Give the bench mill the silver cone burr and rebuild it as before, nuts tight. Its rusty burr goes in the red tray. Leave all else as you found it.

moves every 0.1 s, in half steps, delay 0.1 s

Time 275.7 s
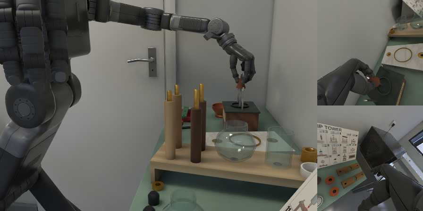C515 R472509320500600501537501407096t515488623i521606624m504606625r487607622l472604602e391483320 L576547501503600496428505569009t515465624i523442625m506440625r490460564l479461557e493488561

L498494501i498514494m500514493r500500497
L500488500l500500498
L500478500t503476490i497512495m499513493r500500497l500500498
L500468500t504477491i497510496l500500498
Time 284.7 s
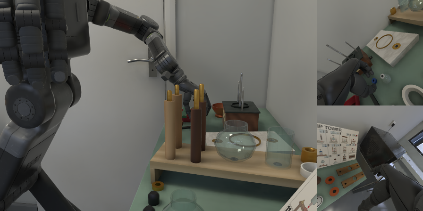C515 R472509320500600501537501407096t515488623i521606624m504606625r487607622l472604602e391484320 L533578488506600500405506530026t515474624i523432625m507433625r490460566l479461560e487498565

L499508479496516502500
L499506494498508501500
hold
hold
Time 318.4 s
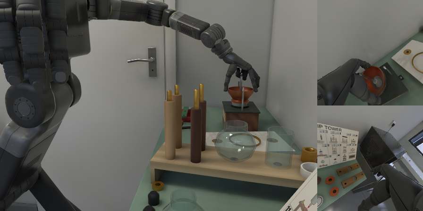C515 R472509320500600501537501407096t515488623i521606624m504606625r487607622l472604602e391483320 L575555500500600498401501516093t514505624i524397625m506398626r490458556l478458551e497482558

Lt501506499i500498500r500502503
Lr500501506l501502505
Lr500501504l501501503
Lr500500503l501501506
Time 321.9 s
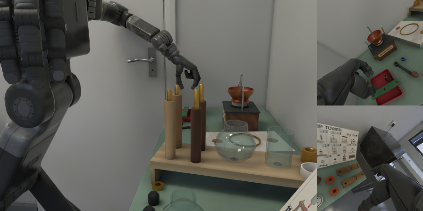C515 R472508320500600500537500407096t515488623i521606624m504606625r487607622l472604602e391483320 L528564537503600499402503517029t515476624i524431625m506431625r490459566l479461559e451480588

L490598507t500501500
L498574501
L500552500
L502524499501500497500
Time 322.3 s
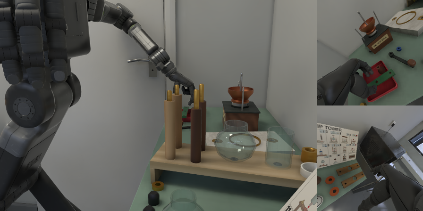C515 R472509320500600500537501407096t515488623i521606624m504606625r487607622l472604602e391483320 L527579538503600499402503518032t515477624i523430625m506430625r490460566l478461560e456484587

hold
hold
hold
hold
hold
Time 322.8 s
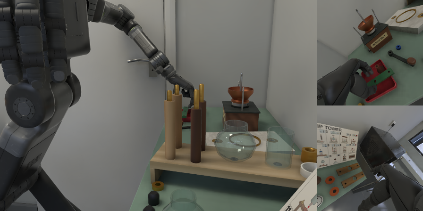C515 R472509320500600500537500407096t515488623i521606624m504606625r487607622l472604602e391483320 L527580538504600499402504518032t515477624i523430625m506430625r490460566l478461560e457484586

Le506496499
L504500500
hold
hold
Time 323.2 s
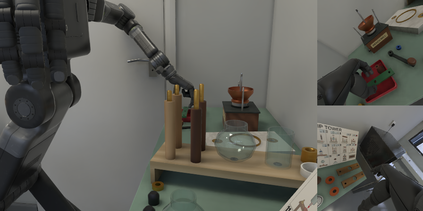C515 R472509320500600500537500407096t515488623i521606624m504606625r487607622l472604602e391484320 L527580538504600499402504518032t515477624i523430625m506430625r490460566l478461560e458484586

hold
L502506499
L503514501501498502500
L504524500
L504528500
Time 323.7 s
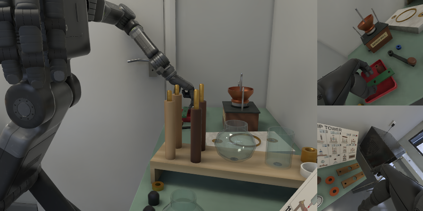C515 R472509320500600500537500407096t515488623i521606624m504606625r487607622l472604602e391483320 L527582538503600500402503517032t515477624i523430625m506430625r490460566l478461560e459485586

L502526499500498500500
L500520500t500497500i500502500m500502500
L500512500t500491500i500508500m500508500
Lt500498500i500501500m501500500
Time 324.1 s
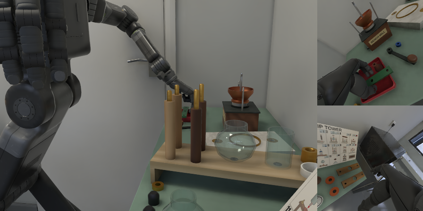C515 R472509320500600500537501407096t515488623i521606624m504606625r487607622l472604602e391483320 L527586538503600500401503516030t515475624i523431625m506431625r490460566l478461560e462487584

Lt500493498i500503499m500503499r500500499l501500499
Lt500501500i500503500m500503500r499500500l501500500
Lm500504500
Li500499500m500499500r500500501
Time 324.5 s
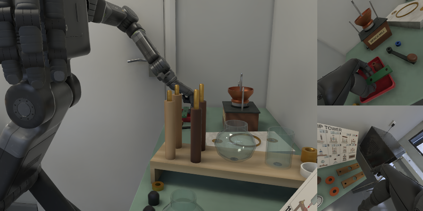C515 R472509320500600500537500407096t515488623i521606624m504606625r487607622l472604602e391483320 L527587538503600500401503516021t515472624i524435625m506435625r490460566l479461559e462487584

Lt500492498i500499499m500500499r500500499l500500499
Lt501485496i499503498m500503498r500500497l500500497
Lt501482495i499508498m500508498r500500497
L503498501r500500497
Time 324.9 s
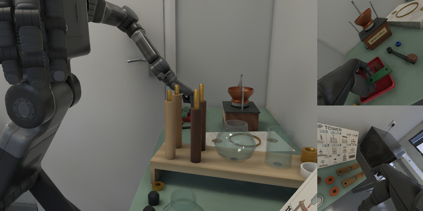C515 R472509320500600500537500407096t515488623i521606624m504606625r487607622l472604602e391483320 L527587538503600500401503516019t515469624i523435625m506435624r490460564l479461558e462487584

L502494499t501486496m499508497r500500497l501499498
L502486499m499508497l501499498
L502472499r500500497l501499498
L503450501r500499497l500500498
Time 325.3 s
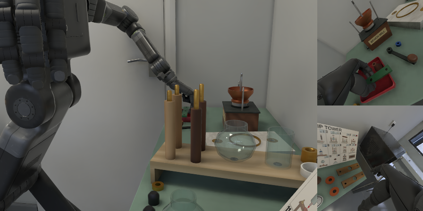C515 R472509320500600500537501407096t515488623i521606624m504606625r487607622l472604602e391483320 L527585538503600500401503516018t515469624i524436625m506436625r490460561l479460555e461486585

L505424497
L516408488r500499497l500500498
L535404472
L555410458
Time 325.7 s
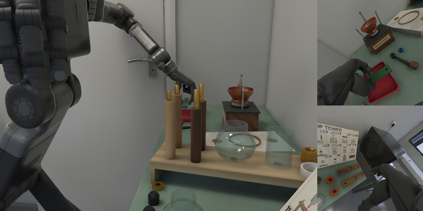C515 R472508320500600500537500407096t515488623i521606624m504606625r487607622l472604602e391483320 L529571537504600500401504516018t515469624i523436625m506436625r490459558l478460553e456482587

L572420446r500499499l500499498e554484483
L578428441
L580432440
L578434441500498500500r499499499
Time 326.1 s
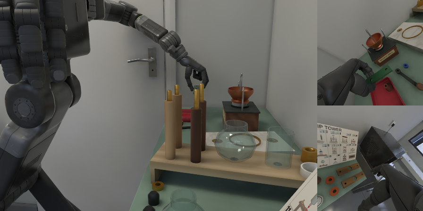C515 R472509320500600500537500407096t515488623i521606624m504606625r487607622l472604602e391483320 L542557527503600500401503517018t515469624i523436625m506436625r490458557l478459551e467479583

L579432443
L578432441
L580430440
L576432442
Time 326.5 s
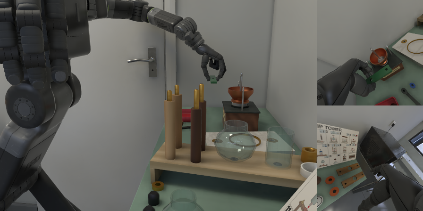C515 R472509320500600500537500407096t515488623i521606624m504606625r487607622l472604602e391483320 L557544515503600500401503516018t515469624i523436625m506436625r489458556l478458551e481475574

L577430443e564470443
L574444445e560470440
L568468448499498498500
L548498462
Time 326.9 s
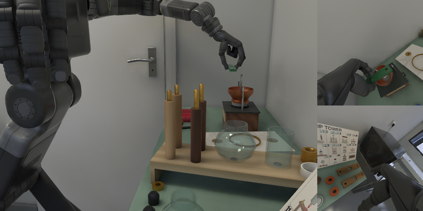C515 R472509320500600500537501407096t515488623i521606624m504606625r487607622l472604602e391483320 L571533505503600500401503516018t515469624i523436625m506436625r489458556l478458551e492470563

L528516480
L507522497
L501516502
L497508504
